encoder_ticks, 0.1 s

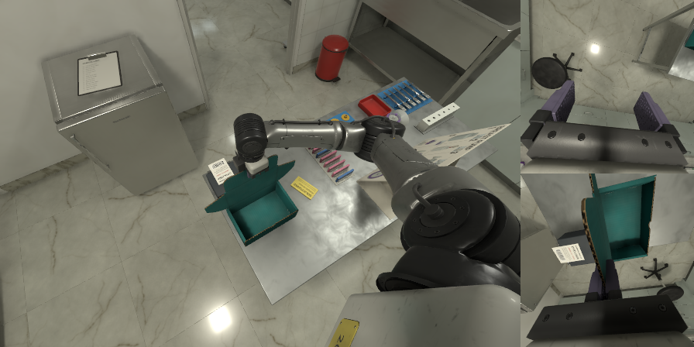R joints 25 52 -36 118 58 -102 158, 416 -311 267, 0 0 -100, -92 39 0, 2. L joints 42 113 -40 131 -73 66 7, 320 452 507, 23 -14 -96, -31 -95 6, 94. Torso joints 603. Base. Head -54 62. Camera 198 -52 874, 28 -38 -88, -81 -59 0
2338,2640,1641,3391,2706,891,3842,2,2521,3328,1594,3543,1214,2802,2132,94,603,0,0,2048,1435,2748

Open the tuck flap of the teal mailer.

2335,2639,1639,3387,2702,894,3840,24,2521,3328,1594,3543,1214,2802,2132,94,603,0,0,2048,1436,2748
